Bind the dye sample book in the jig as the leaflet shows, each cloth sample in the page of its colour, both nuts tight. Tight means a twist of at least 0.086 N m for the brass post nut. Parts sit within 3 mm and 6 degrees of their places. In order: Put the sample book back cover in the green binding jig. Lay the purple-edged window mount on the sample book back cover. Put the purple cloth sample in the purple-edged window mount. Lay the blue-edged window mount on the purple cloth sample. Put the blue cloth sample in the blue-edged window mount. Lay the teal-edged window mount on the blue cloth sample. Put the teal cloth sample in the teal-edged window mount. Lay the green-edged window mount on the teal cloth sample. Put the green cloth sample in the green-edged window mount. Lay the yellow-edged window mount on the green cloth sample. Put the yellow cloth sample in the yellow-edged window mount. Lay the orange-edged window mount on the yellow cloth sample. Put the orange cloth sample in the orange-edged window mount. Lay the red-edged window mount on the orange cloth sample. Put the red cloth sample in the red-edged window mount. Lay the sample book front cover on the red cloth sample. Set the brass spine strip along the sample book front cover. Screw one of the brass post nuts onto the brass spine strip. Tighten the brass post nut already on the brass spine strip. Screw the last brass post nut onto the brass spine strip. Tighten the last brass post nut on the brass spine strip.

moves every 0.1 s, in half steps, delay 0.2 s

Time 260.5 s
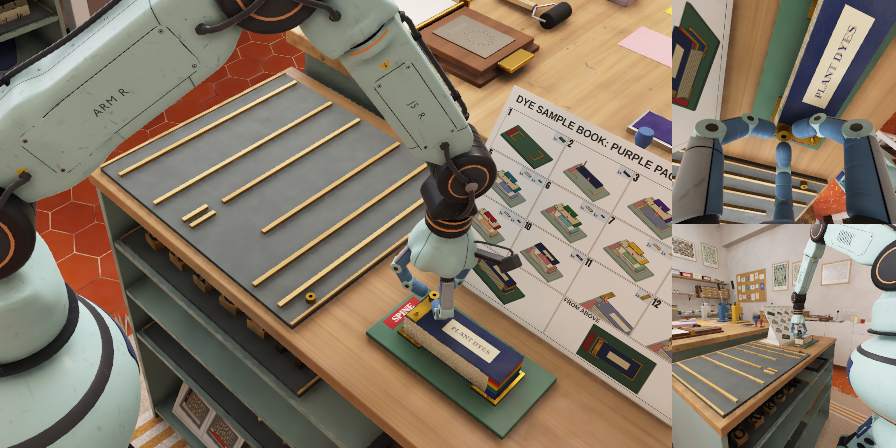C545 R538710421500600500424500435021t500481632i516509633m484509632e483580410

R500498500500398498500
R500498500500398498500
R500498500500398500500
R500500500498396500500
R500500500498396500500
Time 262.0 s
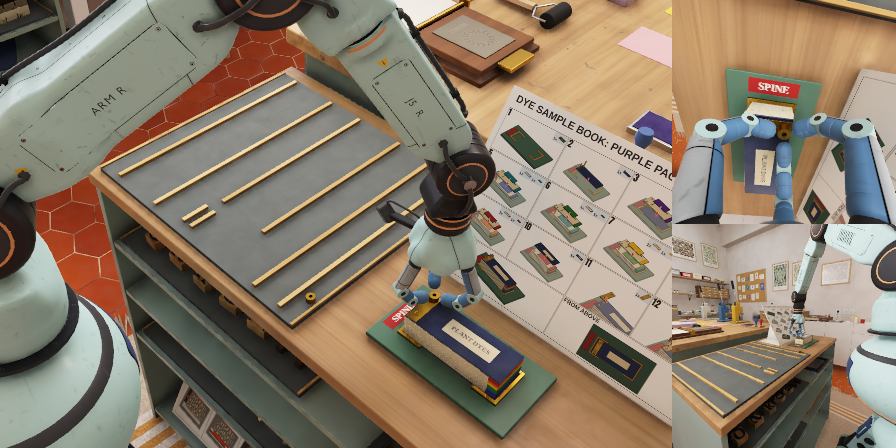C545 R538709421500600501587500550021t500481632i516509633m483509633e482580410

R500500500500396500500
R500500500500396500500
R500500500498398500500
R500502500498398500500
R500502500500396500500
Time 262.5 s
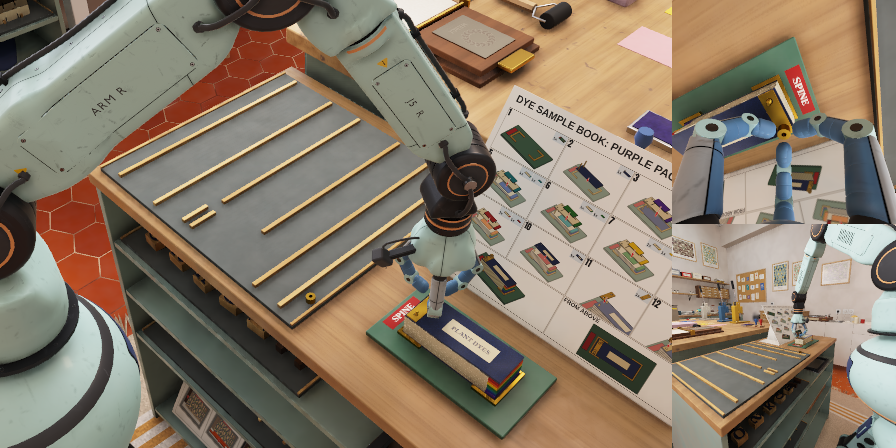C545 R538709421500600500506500600021t500481632i516509633m483509633e482580410

R500502500500396500500
R500502500498398500500
R500502500498396500500
R500502500500396500500
R500502500500398500500
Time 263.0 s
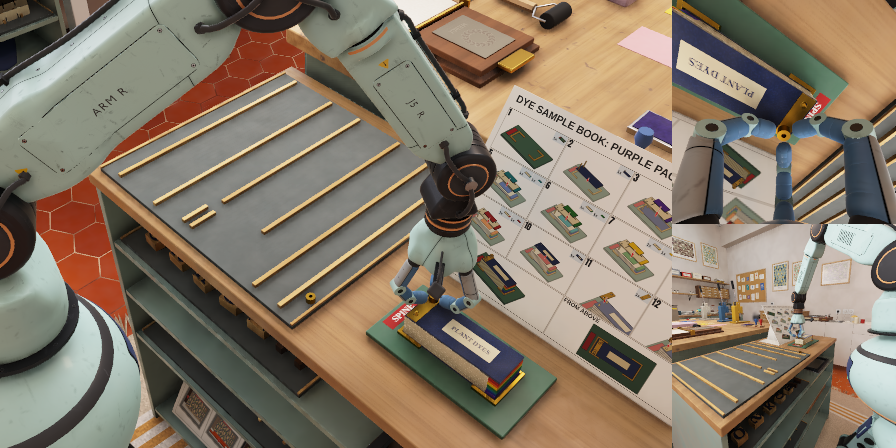C545 R538709421500600500420500560021t500481632i516509633m483509633e482580410

R500502500500420500500
R500502500500462500500
hold
hold
Rt500505501i496498500m505497500
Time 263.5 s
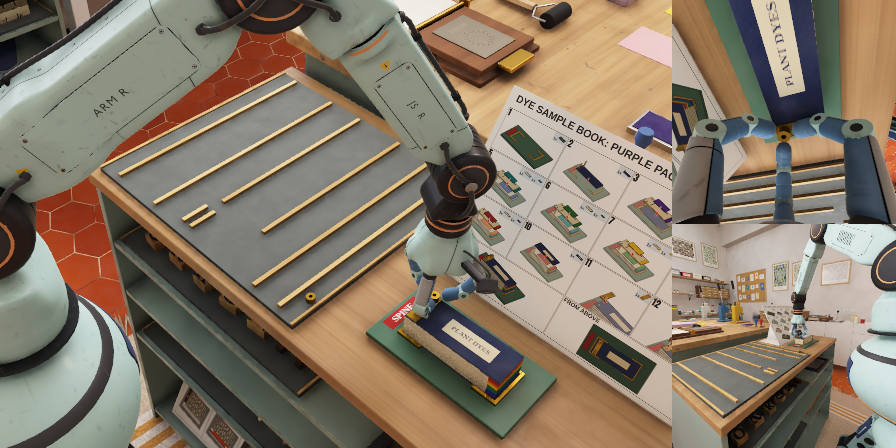C545 R538710421500600500400500498021t500481632i516509633m483509633e483581410

hold
Rt500505500i495497500m505497500
Rt500502499i498499499m502499499
Rt500501498i498499498m503498497
Rt500503497i496497496m505497495
R500500500500508500500m505497496
R500498500500544500500m505497497
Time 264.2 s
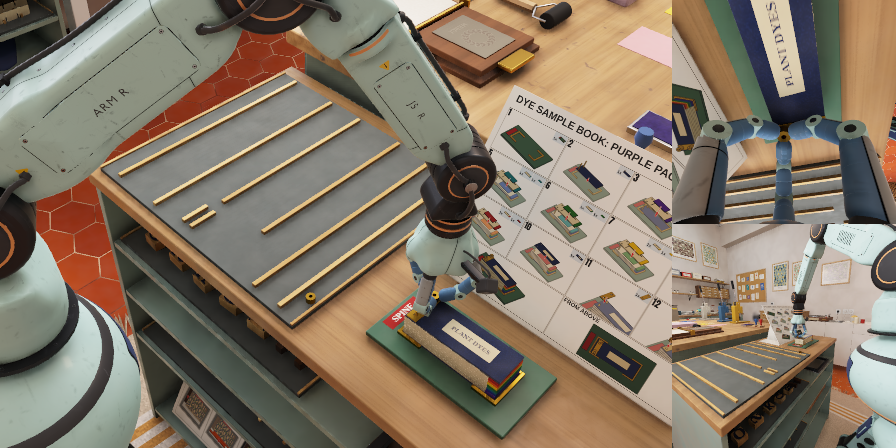C545 R538710421500600500400500498012t500486633i512507632m488507633e483581410

R500498500500582500500i496498498
R500498500500598500500t500504498
R500500500500602500500i495498497m505496497
R500500500500602500500t500505497i494498496m505496496
R500498500500604500500
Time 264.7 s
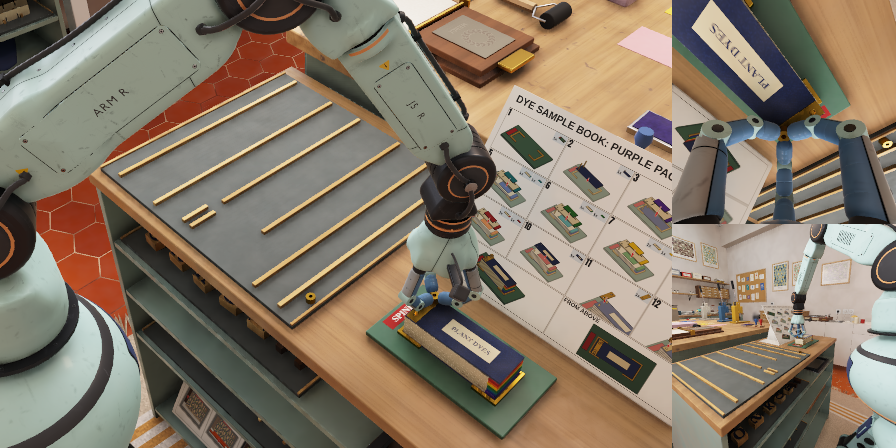C545 R538710421500600500413500549010t500487632i512506632m489507632e483581410

R500498500500602500500i494497497m505495496
R500500500502604500500
R500500500502604500500
R500498500500604500500
R500498500500602500500
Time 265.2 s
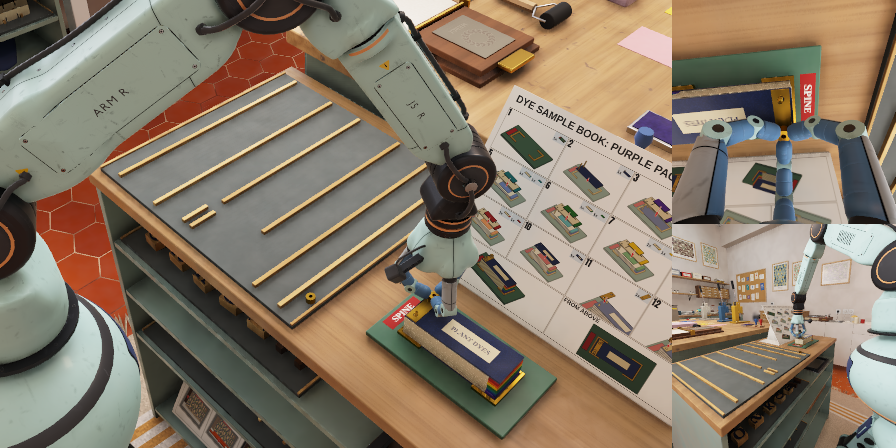C545 R538710421500600500493500600010t500487632i511506631m489506632e483581410

R498500500500604500500
R498500500500604500500
R500500500500604500500
R500500500502602500500
R500500500502604500500
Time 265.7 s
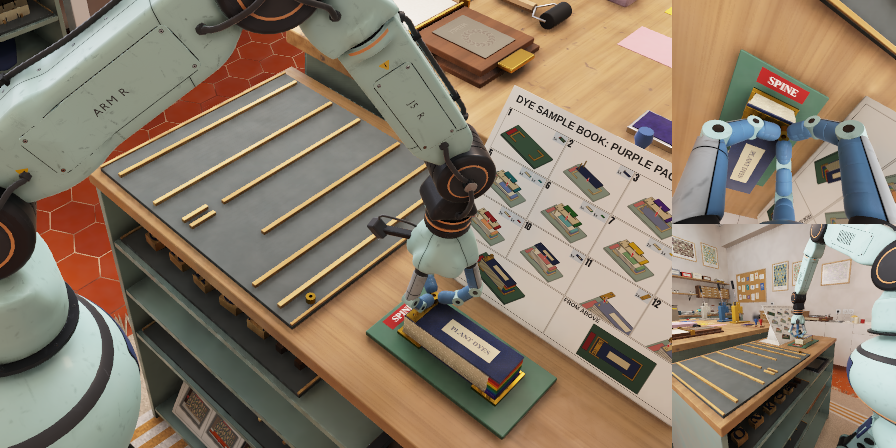C545 R538710421500600500579500561009t500487632i511506632m489506632e483580410

R500498500500604500500
R498498500500602500500
R498500502500602500500
R500500502500602500500
R500500500500602500500
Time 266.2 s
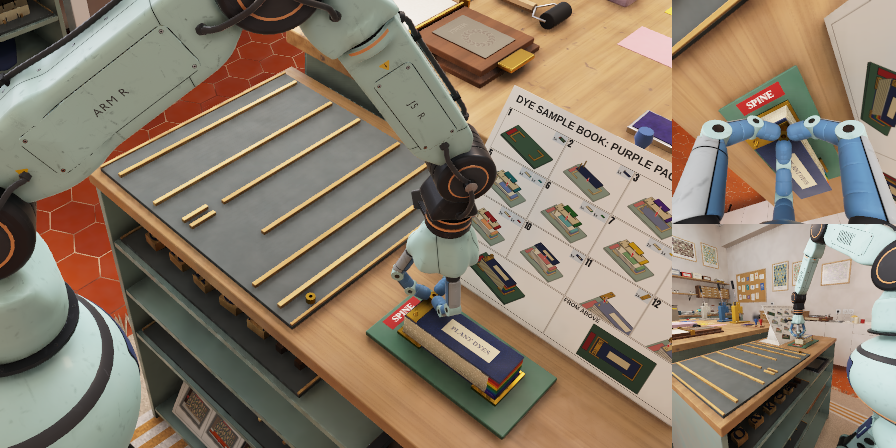C545 R538710421500600500594500467009t500487632i511506632m489506632e483580410

R500500500500604500500
R500500502500604500500
R500500502500602500500
R500500500500602498500
R500500500500604498500
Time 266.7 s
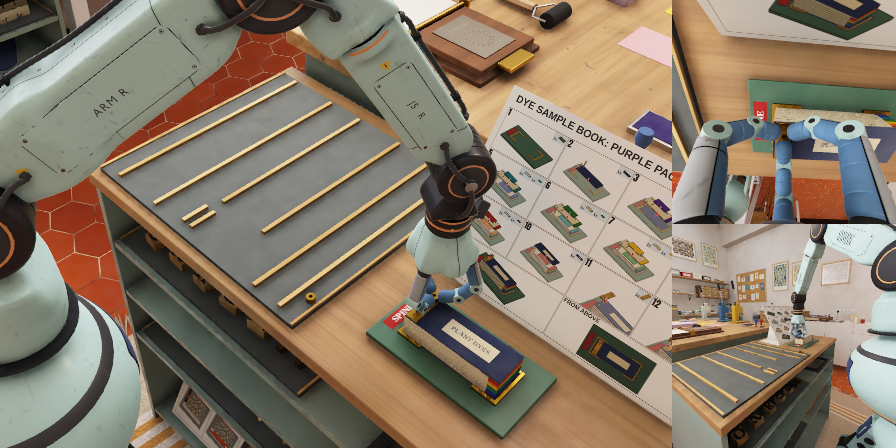C545 R538710421500600500524500403009t500487632i511506632m489506632e483581410

R500500500502602500500
R500500500502602500500
R500500500500602500500
R500498500500596500500
R500498500500560500500
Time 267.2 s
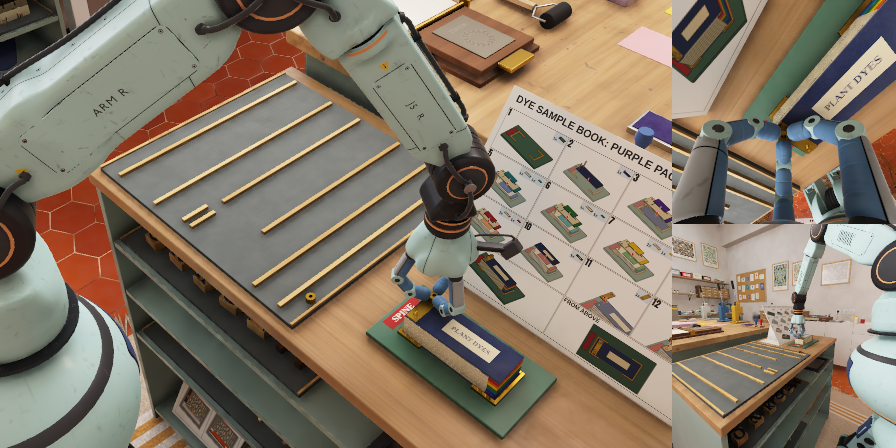C545 R538710421500600500433500426009t500487632i511506632m489506632e483580410

R500500500500522500500
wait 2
Rt500503498i496497497m504496497
Rt500501499i499499499m501499499
Rt500499500i501501500m499501500
Rt500497500i503502500m497502500
Rt500496500i504502500m496502500
Ri503502500
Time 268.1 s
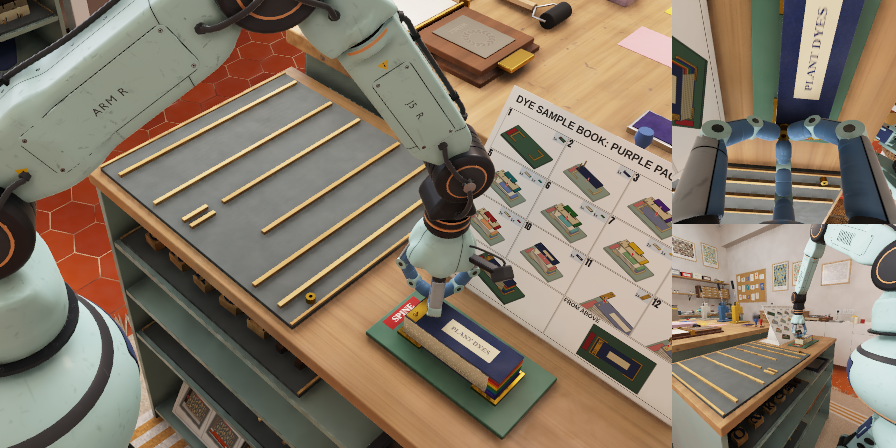C545 R538710421500600500407500464011t500486632i512507632m488506632e483580410

Rt500498500m498501500
Rt500499500i501501500m499501500
R500500500500492500500m499501500
R500498500500456500500
R500498500500418500500t500499501
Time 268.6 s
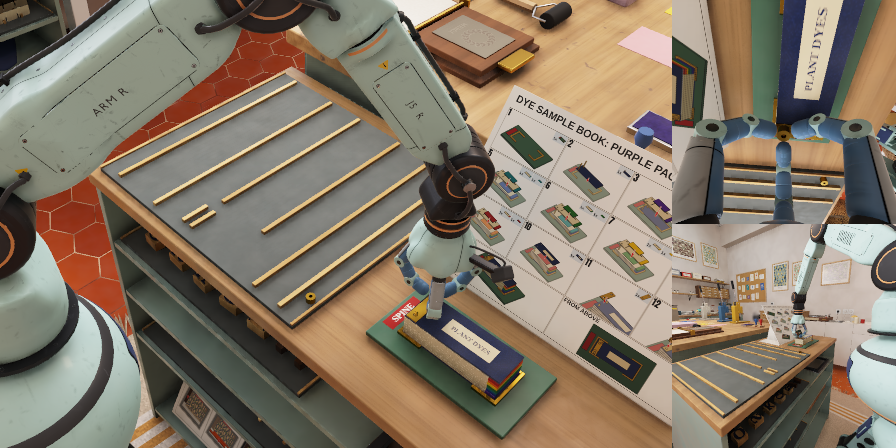C545 R538710421500600500407500464020t500482632i516509632m484509632e483580410

R500498500500400500500
R500496500498396500500
R500496500498396500500
R500498500500398500500
R500498500500398500500
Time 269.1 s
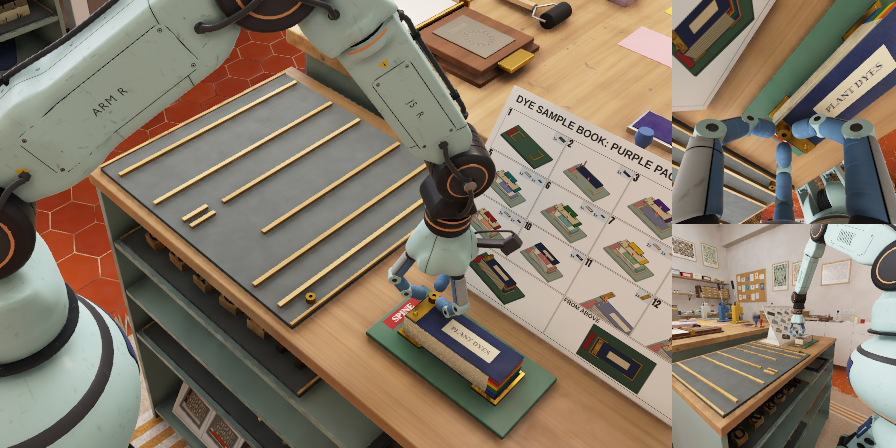C545 R538709421500600500454500411021t500481633i516509632m484509632e482580410

R500498500500398500500
R500500500500396500500
R500500500500396500500
R500500500498398500500
R500500500498398500500
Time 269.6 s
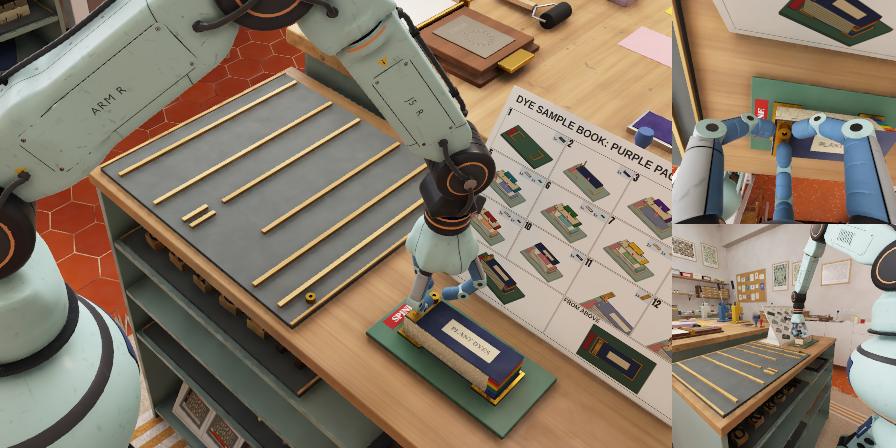C545 R538709421500600500549500413021t500481633i516509632m484509632e482580410

R500502500500396500500
R500500500500396500500
R500500500500396500500
R500500500498396500500
R500500500498398500500
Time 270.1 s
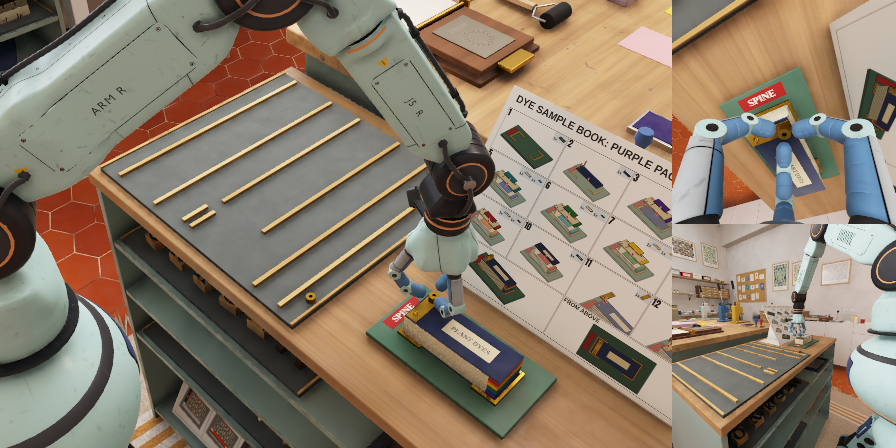C545 R538709421500600500600500493021t500481633i516509632m484509632e482580410

R500500500500398500500
R500500500500396500500
R500500500498396500500
R500500500498398500500
R500500500498396500500
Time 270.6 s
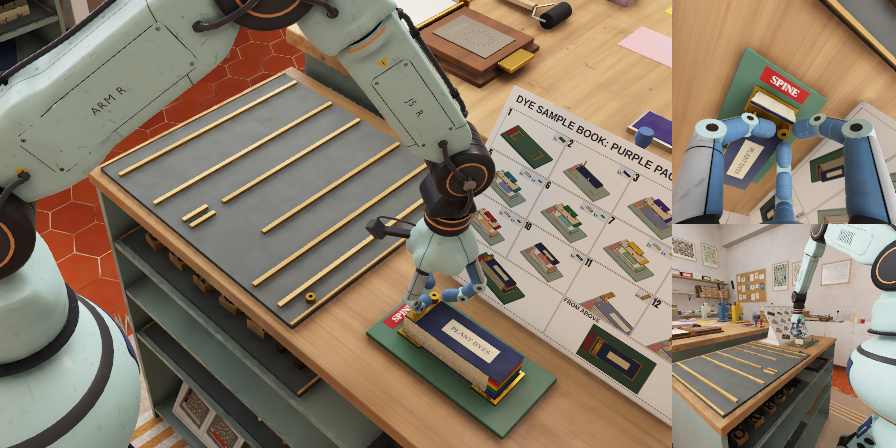C545 R538709421500600501560499580021t500481633i516509632m484509632e482580410

R500500500500396500500
R500502500500398500500
R500502500498398500500
R500502500498398500500
R500502500500398500500
